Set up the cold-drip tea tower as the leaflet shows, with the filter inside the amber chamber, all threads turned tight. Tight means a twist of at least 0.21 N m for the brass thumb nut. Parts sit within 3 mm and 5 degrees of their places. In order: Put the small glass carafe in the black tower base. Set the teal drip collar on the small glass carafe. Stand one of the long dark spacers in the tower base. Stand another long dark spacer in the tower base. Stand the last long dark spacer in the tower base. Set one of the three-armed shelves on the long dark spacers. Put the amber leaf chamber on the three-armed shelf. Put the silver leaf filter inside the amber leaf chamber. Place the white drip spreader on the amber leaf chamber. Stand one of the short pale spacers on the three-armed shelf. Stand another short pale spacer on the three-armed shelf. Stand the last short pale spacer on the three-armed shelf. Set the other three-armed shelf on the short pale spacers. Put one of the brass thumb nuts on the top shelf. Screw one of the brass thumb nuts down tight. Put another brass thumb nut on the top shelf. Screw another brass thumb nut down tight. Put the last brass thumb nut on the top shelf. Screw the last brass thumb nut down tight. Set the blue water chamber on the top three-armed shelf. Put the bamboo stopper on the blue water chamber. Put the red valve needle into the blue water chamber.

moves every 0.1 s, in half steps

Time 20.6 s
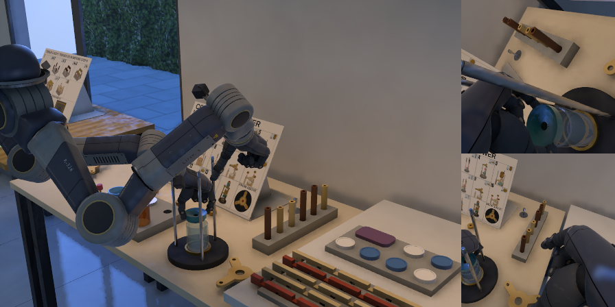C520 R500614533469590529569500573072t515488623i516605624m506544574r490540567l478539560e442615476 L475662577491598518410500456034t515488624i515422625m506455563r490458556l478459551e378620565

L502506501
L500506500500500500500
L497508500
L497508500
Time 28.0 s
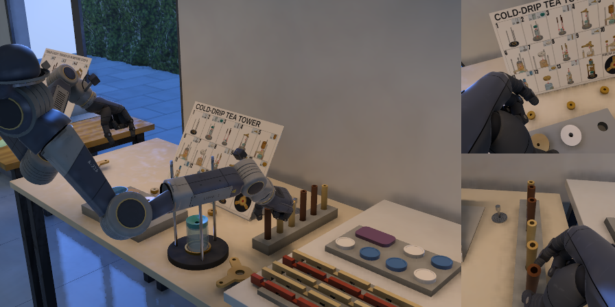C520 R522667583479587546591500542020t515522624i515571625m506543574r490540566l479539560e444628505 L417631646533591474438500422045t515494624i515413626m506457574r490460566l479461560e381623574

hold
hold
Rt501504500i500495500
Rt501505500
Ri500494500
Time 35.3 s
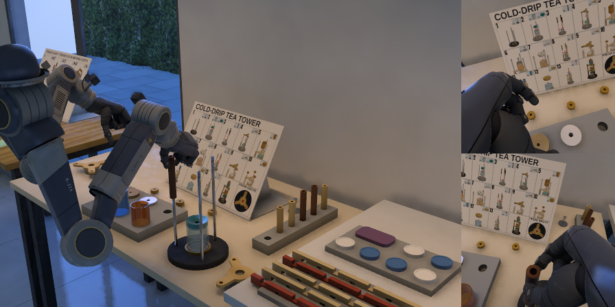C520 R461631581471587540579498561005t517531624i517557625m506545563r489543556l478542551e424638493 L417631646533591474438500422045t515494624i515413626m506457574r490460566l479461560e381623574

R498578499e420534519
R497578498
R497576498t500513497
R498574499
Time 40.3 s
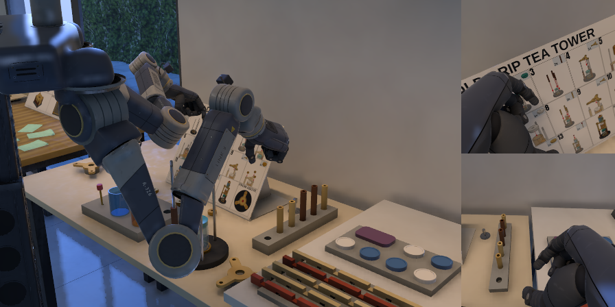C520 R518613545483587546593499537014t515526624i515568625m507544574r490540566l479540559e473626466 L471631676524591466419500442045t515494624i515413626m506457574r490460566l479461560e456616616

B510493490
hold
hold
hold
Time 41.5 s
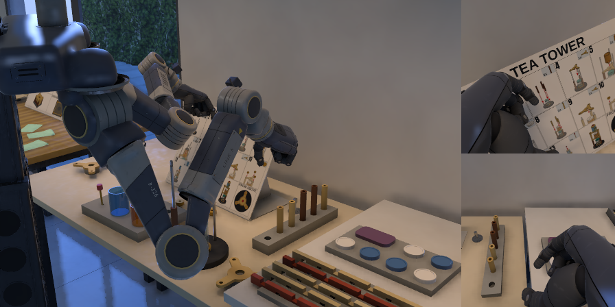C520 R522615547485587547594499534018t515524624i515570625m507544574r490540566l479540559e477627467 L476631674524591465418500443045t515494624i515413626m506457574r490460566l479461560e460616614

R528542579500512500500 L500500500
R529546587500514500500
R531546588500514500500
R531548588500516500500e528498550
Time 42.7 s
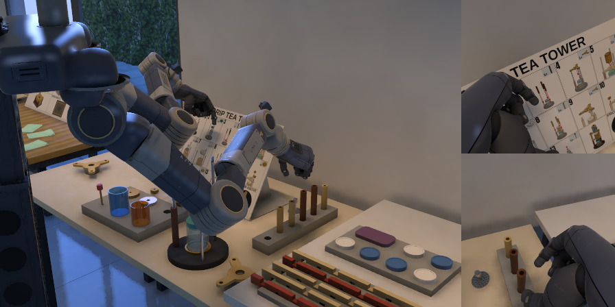C520 R543647604497587549600501504020t515522624i515571625m507544574r490540566l479540559e492622505 L476632675524591465418500443045t515494624i515413626m506457574r490460566l479461560e460616614

R517542539
R507524517501504498500
hold
hold
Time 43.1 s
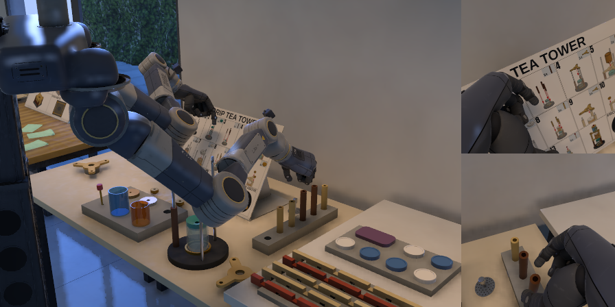C520 R545653610499587550600500501020t515522624i515571625m507544574r490540566l479540559e492622510 L476631675524591465418500443045t515494624i515413626m506457574r490460566l479461560e460616614

hold
hold
hold
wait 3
R510510497
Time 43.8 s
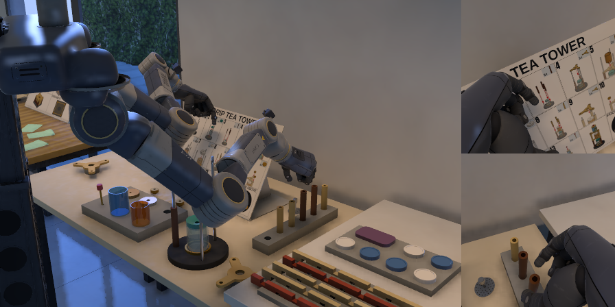C520 R545653610499587550600500501020t515522624i515571625m507544574r490540566l479540559e492622510 L476631675524591465418500443045t515494624i515413626m506457574r490460566l479461560e460616614

R520526497
R517538497
R510544497
R505540496
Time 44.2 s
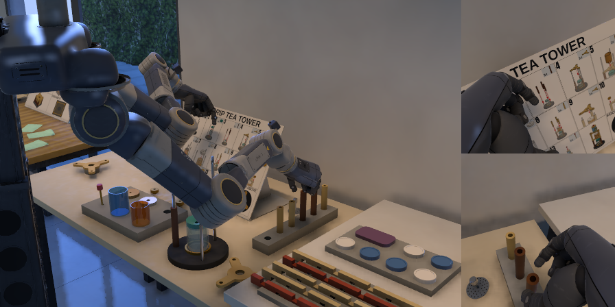C520 R549662609499587550600500501020t515522624i515571625m507544574r490540566l479540559e491623510 L476631675524591465418500443045t515494624i515413626m506457574r490460566l479461560e460616614

R501534498
R498528499
R497520498
R498510496
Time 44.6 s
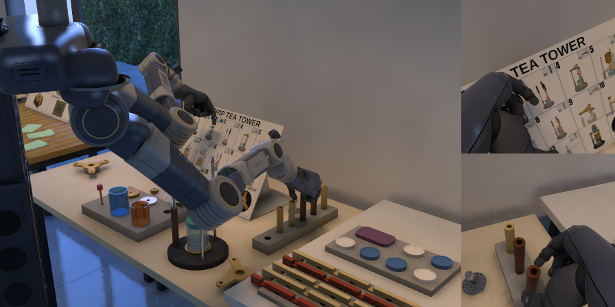C520 R549667609499587550600500501020t515522624i515571625m507544574r490540566l479540559e489624511 L476631675524591465418500443045t515494624i515413626m506457574r490460566l479461560e460616614

R500502497e506494499
hold
hold
Rt500505500i500497500
Ri500496500
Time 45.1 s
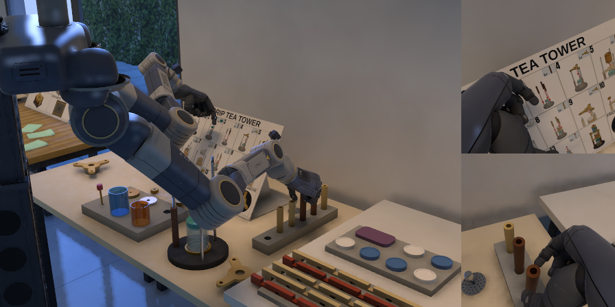C520 R549667609499587550600500501019t515523624i515571625m507544574r490540566l479540559e490624511 L476631675524591465418500443045t515494624i515413626m506457574r490460566l479461560e460616614

Rt500505500
Rt500504500i500496500
Rt500504500i500496500
Ri500496500
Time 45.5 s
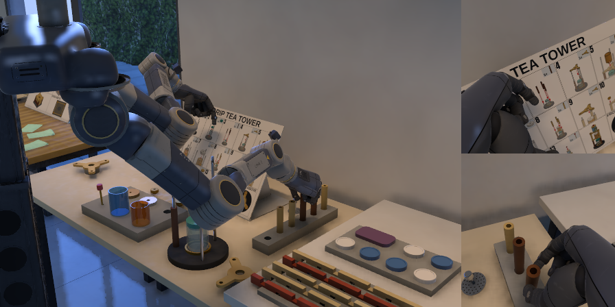C520 R549667609499587550600500501010t516530624i515566625m507544574r490540566l479540559e490624511 L476631675524591465418500443045t515494624i515413626m506457574r490460566l479461560e460616614

Rt500504500i500496500
Rt499504500i500496500
Rt499504500i500496500
Rt499500500i500499500
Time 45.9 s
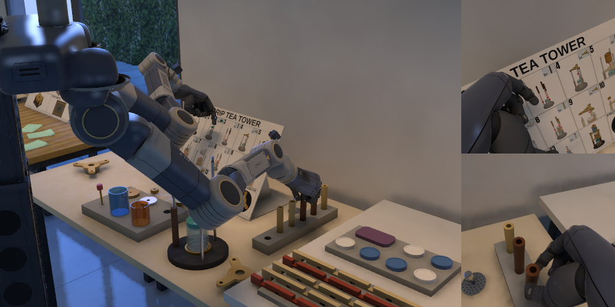C520 R549667609499587550600500501005t515533625i515562626m507544574r490540566l479540559e490624511 L476631675524591465418500443045t515494624i515413626m506457574r490460566l479461560e460616614

Rt501504499i501496499m500500499
Rt501507498i501493498m500500497r500500497l500500497
Rt501507498i501493498
Ri500495499m500500497r500500497
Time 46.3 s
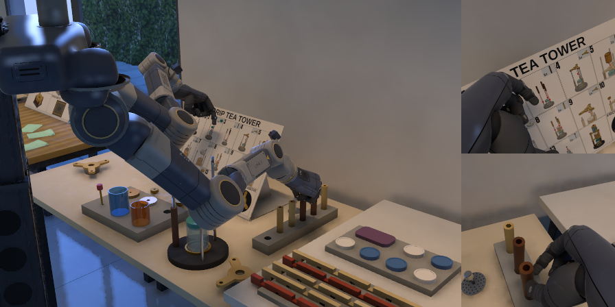C520 R549667609499587550600500501000t515536624i516558624m507544572r490540563l479540557e490624511 L476631675524591465418500443045t515494624i515413626m506457574r490460566l479461560e460616614

R498494499m500500497r500500497l501500498
R498472499m500500497r500500497l501501498
R497444500t501503499i501496499m500500497l500501498
R496418499500496500500t501504499i501496498m500500497r500500497l500500498
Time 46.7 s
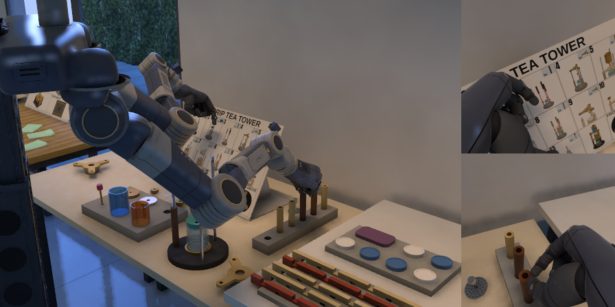C520 R549659609499587550600500502000t515540622i517555624m507544568r490540560l479541555e491623510 L476631675524591465418500443045t515494624i515413626m506457574r490460566l479461560e461616614

R492404497500490500500t501502500i501497499m500500497r500501498l500500498e526474491
R481400492500480500500t500503499i500498499l500501498e526472481
R468406487500472500500t500497502i499504502m499499508r500500507l500499506e522476476
R475442490500480500500t499499502i499502502e514486483
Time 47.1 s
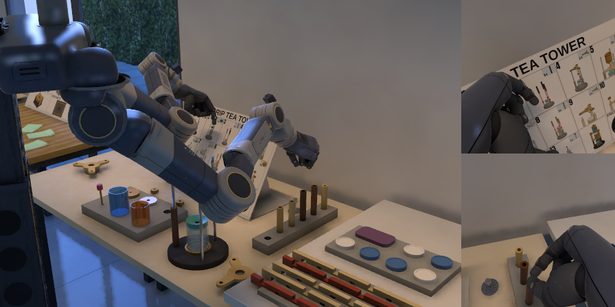C520 R544639608492587549599499517000t515540623i516555624m506543570r490540562l479540556e496618506 L476631675524591465418500443045t515494624i515413626m506457574r490460566l479461560e460616614

R489482495
Rt500503501i500497501m500501502
Rt500504500i500496500
Ri501495500
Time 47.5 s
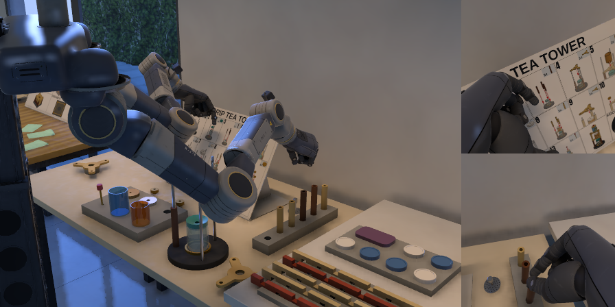C520 R544639608491587549598500518000t515541625i516554626m506544574r490540566l478539559e496617506 L476631675524591465418500443045t515494624i515413626m506457574r490460566l479461560e461616614

Rt501506498i501494498m500500499r500500499
Rt501512496i502488496m500500497r500500497l501500498
R500506500500504500500i502488495r500500498
R505530503500512500500t501502498i501498498m500500499
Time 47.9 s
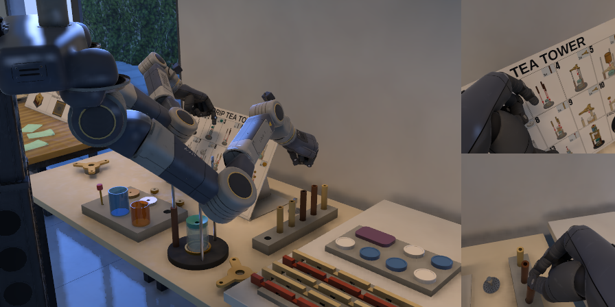C520 R544640608492587549599500515000t515543624i516552626m506544572r490540564l479539558e496618506 L476631675524591465418500443045t515494624i515413626m506457574r490460566l479461560e461616614

R507552507500520500500t500487500i499512500m500500502r500500501l500500501
R505562506500522500500t500480500i498519500r500500502l500500502
R505556503501518498500t500481501m500500502
R502532501
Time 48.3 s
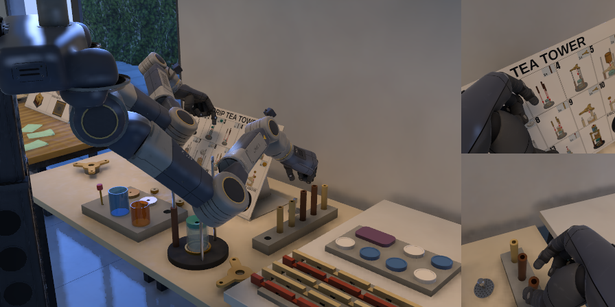C520 R546653609499587550600500502017t515524625i515570625m506544574r490540566l479539560e492622510 L476631675524591465418500443045t515494624i515413626m506457574r490460566l479461560e461616614

R498508499
hold
hold
R507512497
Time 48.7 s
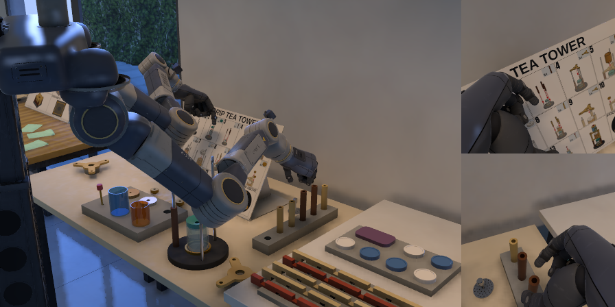C520 R546653609500587550600500502021t515522625i515572625m506544574r490540566l479539560e492622510 L476631675524591465418500443045t515494624i515413626m506457574r490460566l479461560e460616614

R515526496
R512538497e500500503
R508542496
R505540496500502500500
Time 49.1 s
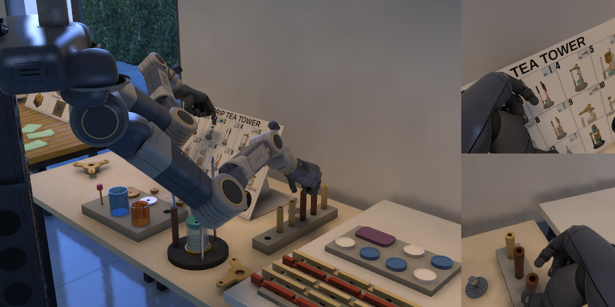C520 R549662609499587550600500502021t515522625i515572625m506544574r490540566l479539560e491623510 L476631675524591465418500443045t515494624i515413626m506457574r490460566l479461560e461616614

R500532497
R497526498
R498520499
R498510499
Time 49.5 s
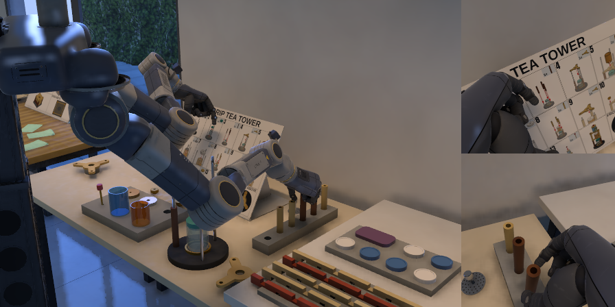C520 R549667609500587550600500501021t515522625i515572625m506544574r490540566l479539560e490624511 L476631675524591465418500443045t515494624i515413626m506457574r490460566l479461560e461616614

hold
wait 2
Rt500507500i500495500
hold
Rt500507500i500495500
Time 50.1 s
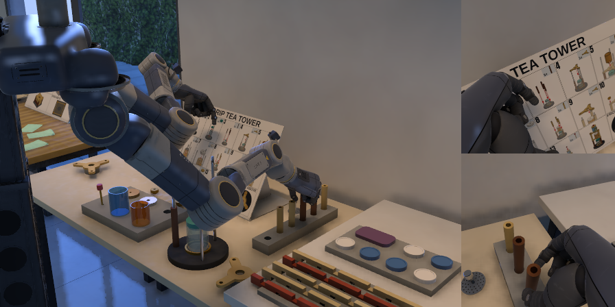C520 R549668609500587550600500501015t515526625i515569626m506544574r490540566l479539560e490624511 L476631675524591465418500443045t515494624i515413626m506457574r490460566l479461560e461616614

Rt500506500i500495500
Rt500505500i500495500
Rt500505500i500495500
Rt500505500i501495500
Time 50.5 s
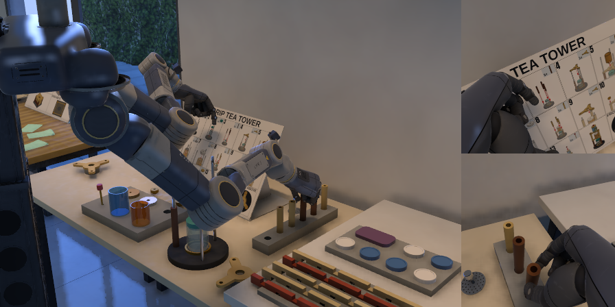C520 R549668609500587550600500501006t515532625i515563626m506544574r490540566l479539560e490624511 L476631675524591465418500443045t515494624i515413626m506457574r490460566l479461560e461616614

Rt500506500i501494500
Rt500505498i501494498
Rt501509496i501490496m500500497r500500498l500500498
Rt501513495i502487495r500500497
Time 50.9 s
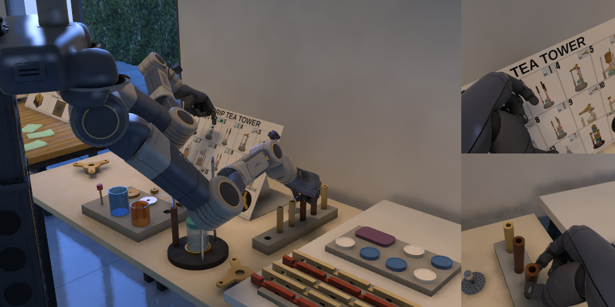C520 R549668609500587550600500501001t515535624i516559625m506544574r490540566l479539559e490624511 L476631675524591465418500443045t515494624i515413626m506457574r490460566l479461560e461616614

Rm500500497l501500497
R497484500t501504499i500497499m500500497r500500497
R497458500t501503499i500497499m500500497r500500497l501500497
R497430500502498501500t501504499i500496499m500500497e519480494
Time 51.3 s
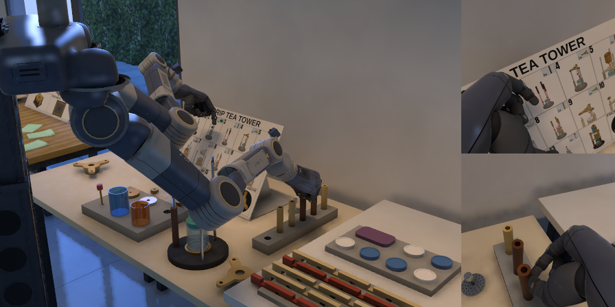C520 R549664609500587550600500501000t515542622i517554623m506544570r490540562l479539556e490624510 L476631675524591465418500443045t515494624i515413626m506457574r490460566l479461560e461616614

R496408499502494501500t500497502i499504502m500500505r500500504l499500504e526474491
R487400494500486500500t500498502i499502502e526474487
R474400489500476500500t500500502i500501502m500500505l500500504e525474479
R471422489500474500500t500503501i500498501
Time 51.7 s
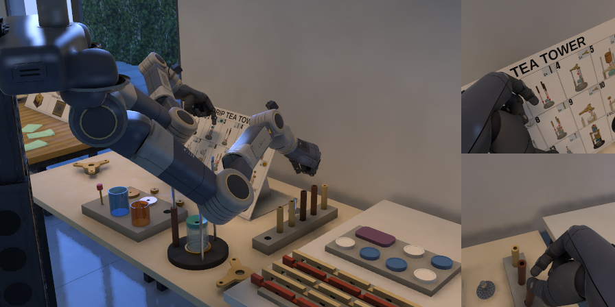C520 R546643608494587550599500511000t515540624i516556625m506544574r491540565l478539560e496619507 L476631675524591465418500443045t515494624i515413626m506457574r490460566l479461560e461616614

R483462493i500496500
R493492495500496500500t500502499
R498500499t501508497i501492497m500500499r500500499l500500499
R498498499t501513495i502487495m500500497r500500497l500500497
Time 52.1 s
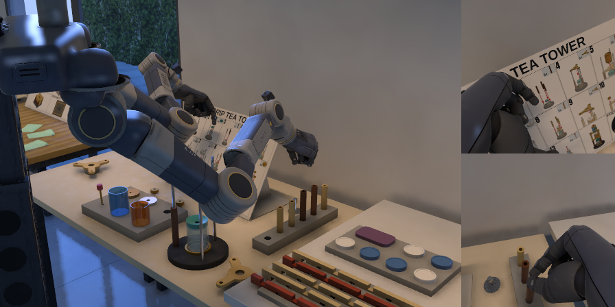C520 R544639607491587549598500517000t515542624i516553626m506544574r491540565l479539560e496617505 L476631675524591465418500443045t515494624i515413626m506457574r490460566l479461560e461616614

R498498499t501510497i502491497r500500498l501500498
R502518501500508500500t501505498i501495498
R507544505500518500500t501493500i500506500m500500501r499500501l500500501
R507560507500522500500t500481500i498516500m500500503r500500502l500500502
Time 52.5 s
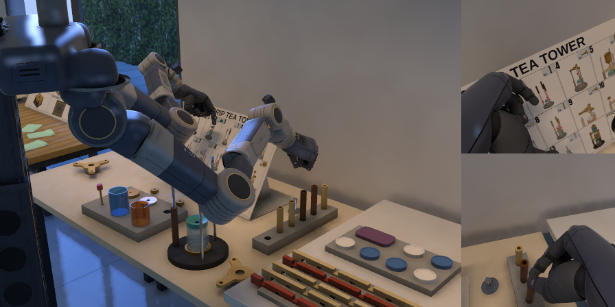C520 R545643608494587549599500511000t515542624i517554625m506544571r490540564l479539558e495619507 L476631674524591465418500443045t515494624i515413626m506457574r490460566l479461560e461616614

R505564506500520500500t500480500i498518500
R503546502501514498500r500500502l500500501
R500518500
hold
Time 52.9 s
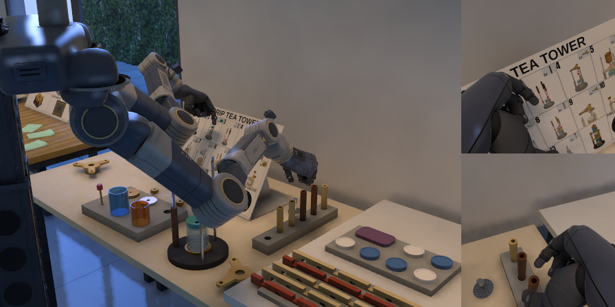C520 R546653609500587550600500501020t515522624i515571625m506544574r490540566l479539559e492622510 L476631675524591465418500443045t515494624i515413626m506457574r490460566l479461560e461616614

hold
R507512497
R515526496
R514538498e502498504
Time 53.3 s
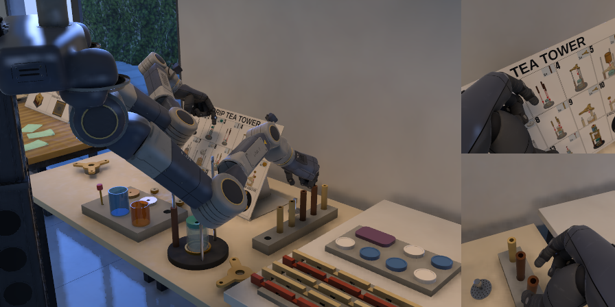C520 R547656609500587550600500501021t515522624i515572625m506544574r490540566l479539559e491623510 L476631675524591465418500443045t515494624i515413626m506457574r490460566l479461560e461616614

R508542499
R504538498500500500500
R500532497
R500526497t500501500
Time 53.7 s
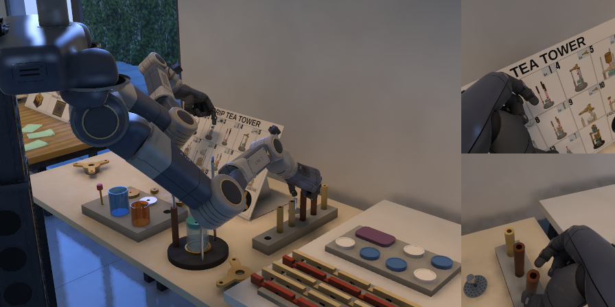C520 R549665609499587550600500501021t515522624i515572625m506544574r490540566l479539559e491623510 L476631675524591465418500443045t515494624i515413626m506457574r490460566l479461560e461616614

R500520497
R498510499
hold
hold
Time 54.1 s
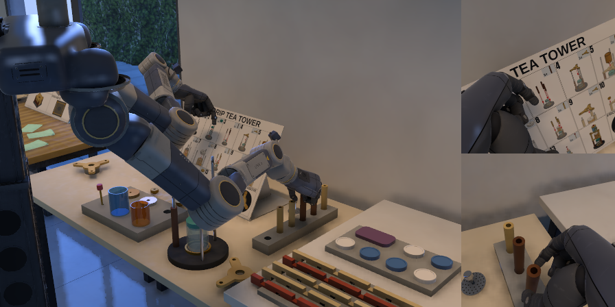C520 R549668609500587550600500501020t515522624i515572625m506544574r490540566l479539559e490624511 L476631675524591465418500443045t515494624i515413626m506457574r490460566l479461560e461616614

hold
Rt500504500i500496500
hold
Ri500496500
Rt500503500i500496500
Rt500503500i500496500
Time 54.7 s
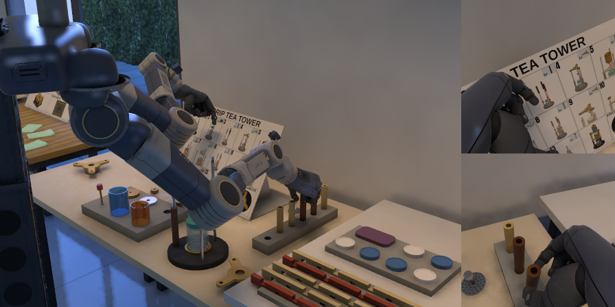C520 R549668609500587550600500501013t515527624i515567625m506544574r490540566l479539559e490624511 L476631675524591465418500443045t515494624i515413626m506457574r490460566l479461560e461616614

Ri500496500
Rt500503500i500496500
Rt499503500i500496500
Rt500503500i501495500
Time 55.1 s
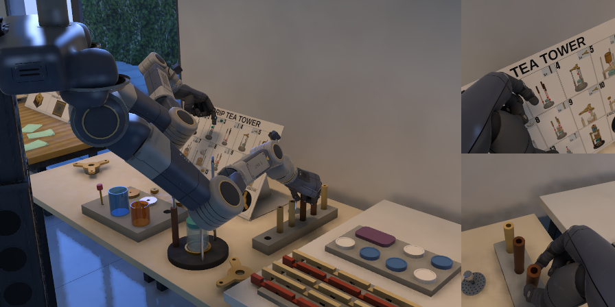C520 R549668609500587550600500501008t515530624i515562626m506544574r490540566l479539559e490624511 L476631675524591465418500443045t515494624i515413626m506457574r490460566l479461560e461616614

Rt500503500i501495500
Rt500499500i500499500
Rt501505499i501494498m500500499r500500499l500500499
Rt501511497i501489496m500500497r500500497l500500497
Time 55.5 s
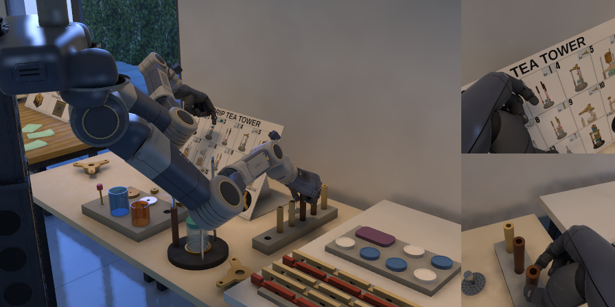C520 R549668609500587550600500501006t515530624i516560625m506544574r490540566l479539559e490624511 L476631675524591465418500443045t515494624i515413626m506457574r490460566l479461560e461616614

Rt501515496i502487495l501500497
Rm500500497r500500497
Rt501514496i502487496m500500497r500500497l501501498
Rm500500497l501500498
Ri501494498m500500497r500500497l500500498
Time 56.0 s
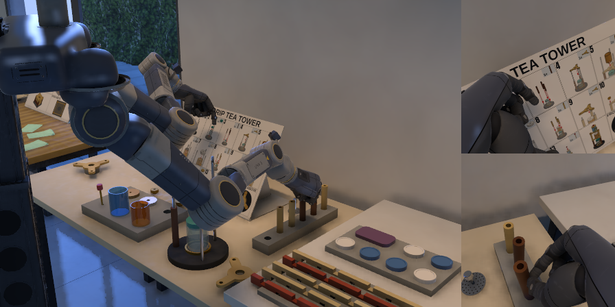C520 R549668609500587550600500501000t515540622i517551623m506544569r490540561l479540555e490624511 L476631675524591465418500443045t515494624i515413626m506457574r490460566l479461560e461616614

Rt499498503i499503503m500500505r500500505l500499504
hold
Rt500500502i500501502
Ri500499500
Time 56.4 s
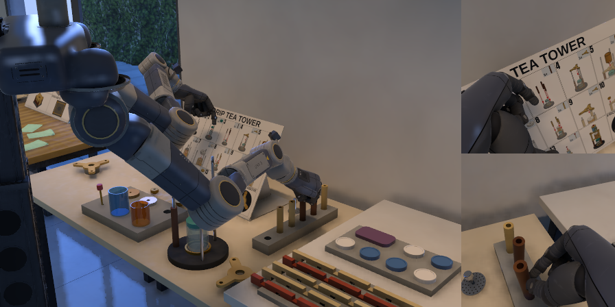C520 R549668609500587550600500501000t515538625i516554626m506544574r490540566l479539559e490624511 L476631675524591465418500443045t515494624i515413626m506457574r490460566l479461560e461616614

Rt501491500i499511500
Rt500484500i498521499
Ri499519499
Ri500510499
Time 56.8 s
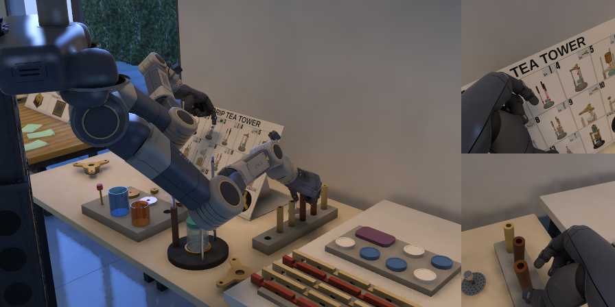C520 R549668609500587550600500501018t515525625i515572625m506544574r490540566l479539559e490624511 L476631675524591465418500443045t515494624i515413626m506457574r490460566l479461560e461616614

Ri500502500
hold
hold
Ri500499500
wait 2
R500498507491500499500
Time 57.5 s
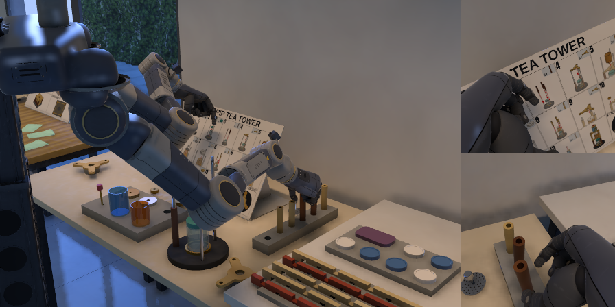C520 R549668609500587549600500501020t515523625i515572625m506544574r490540566l479539559e490624511 L476631675524591465418500443045t515494624i515413626m506457574r490460566l479461560e461616614

R500498517481500499500
R498498523478500499500
R499498519481500499500
R499496509488500499500
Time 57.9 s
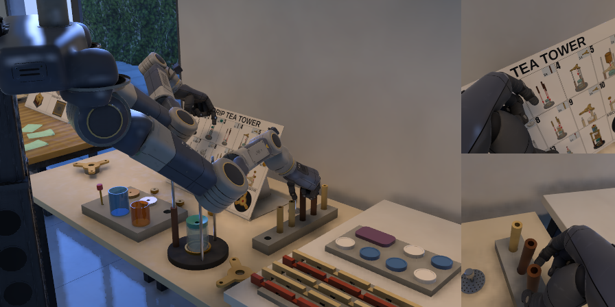C520 R549668614500593536600499501020t515523625i515572625m506544574r490540566l479539559e492618520 L476632675524591465418500443045t515494624i515413626m506457574r490460566l479461560e461616614

hold
hold
hold
R498500499t500506499i500497500
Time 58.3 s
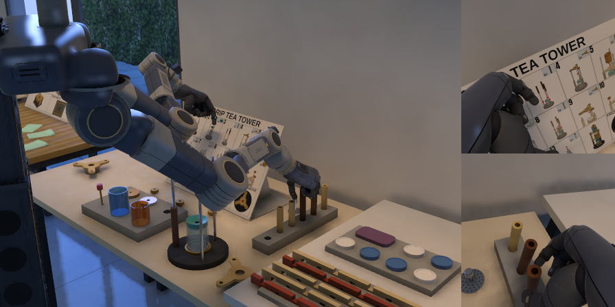C520 R549668613500594535600499501020t515523625i515572625m506544574r490540566l479539559e492618521 L476631675524591465418500443045t515494624i515413626m506457574r490460566l479461560e461616614

Ri500496500
Rt500506500
Ri500496500
Rt500503500i500496500
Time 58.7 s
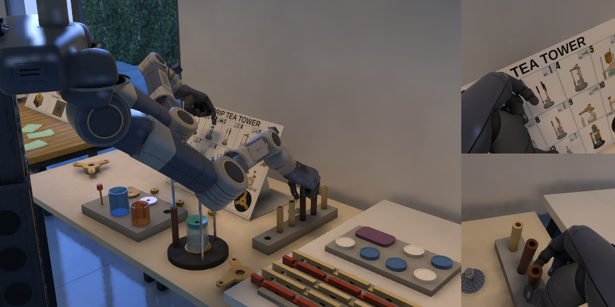C520 R549668614500594535600499501011t515529625i515567625m507544574r490540566l479539559e492618521 L476631675524591465418500443045t515494624i515413626m506457574r490460566l479461560e461616614

Rt500504500i500496500
Rt500504500i500496500
Rt500504500i500496500
Rt500504500i500496500
Rt500505500i500495500
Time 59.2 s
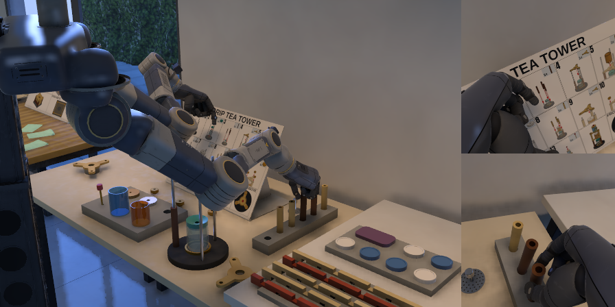C520 R549668614500594535600499501005t515533625i515563626m507544574r490540566l479539559e492618521 L476631675524591465418500443045t515494624i515413626m506457574r490460566l479461560e461616614

Rt500504499i500496499r500500499
Rt501510497i502491497m500500497r500500497l500501498
Rt501514495i502486495l501500497
Ri502487495m500500497r500500497
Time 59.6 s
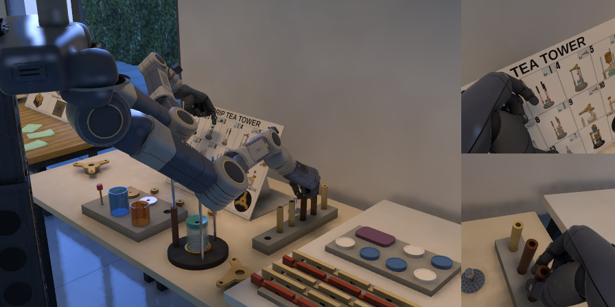C520 R549668614500594535600499501000t516539623i517556624m507544572r490540564l479539558e492618521 L476631675524591465418500443045t515494624i515413626m506457574r490460566l479461560e461616614

Rt500509497i501493498m500500497r500500497l501500497
Rt499505498i500497499m500500497r500500497
Rt499504499i500498500m500500497r500500497l500500498
Rt500503499m500500497r500500497l500500498
